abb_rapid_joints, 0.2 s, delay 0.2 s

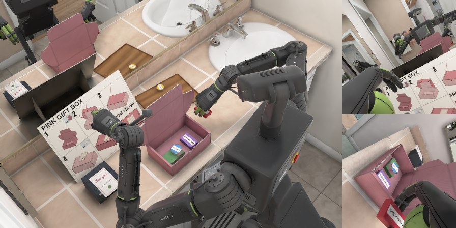R joints 66 71 -75 134 72 -47 -28, 385 -165 117, 41 -5 -91, 10 100 -1, 35, tips 15 15 124, 24 65 125, 6 65 125, -10 42 56, -22 41 51. L joints 54 43 -16 123 42 -91 38, 521 237 342, 46 -15 -88, -88 1 -47, 50, tips 15 -15 124, 23 -79 125, 6 -79 125, -10 -40 66, -21 -39 60. Torso joints 405. Base. Camera -194 682 1356, 42 -47 -77, -79 -61 -6
T_ROB_R: MoveAbsJ [66.1,70.7,-74.9,134.3,72.5,-47.3,-27.6], vmax, fine, tool0;
T_ROB_R: g_MoveTo 35.0;
T_ROB_R: Set_thumb [14.5,14.9,124.4];
T_ROB_R: Set_index [23.6,65.2,125.2];
T_ROB_R: Set_middle [6.3,64.7,125.1];
T_ROB_R: Set_ring [-10.2,42.4,56.0];
T_ROB_R: Set_little [-21.9,41.4,50.8];
T_ROB_L: MoveAbsJ [54.3,43.0,-15.9,123.5,42.3,-91.4,38.1], vmax, fine, tool0;
T_ROB_L: g_MoveTo 49.5;
T_ROB_L: Set_thumb [15.1,-14.6,124.0];
T_ROB_L: Set_index [23.3,-78.9,125.1];
T_ROB_L: Set_middle [6.2,-79.3,125.1];
T_ROB_L: Set_ring [-9.9,-40.3,66.2];
T_ROB_L: Set_little [-21.5,-39.0,59.9];
Set_torso [404.8];
Set_base [0.0,0.0,0.0];

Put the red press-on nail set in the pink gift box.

T_ROB_R: MoveAbsJ [65.6,49.6,-75.4,136.1,53.1,-61.2,-2.6], vmax, fine, tool0;
T_ROB_R: g_MoveTo 19.7;
T_ROB_R: Set_thumb [15.6,32.7,121.4];
T_ROB_R: Set_index [22.6,57.0,123.0];
T_ROB_R: Set_middle [5.9,57.2,122.2];
T_ROB_R: Set_ring [-10.8,42.8,55.5];
T_ROB_R: Set_little [-21.8,42.2,51.0];
T_ROB_L: MoveAbsJ [54.3,43.1,-15.8,123.7,42.4,-91.6,38.2], vmax, fine, tool0;
T_ROB_L: g_MoveTo 49.9;
T_ROB_L: Set_thumb [15.2,-14.3,124.0];
T_ROB_L: Set_index [23.3,-79.1,125.1];
T_ROB_L: Set_middle [6.1,-79.7,124.9];
T_ROB_L: Set_little [-21.2,-39.0,60.0];
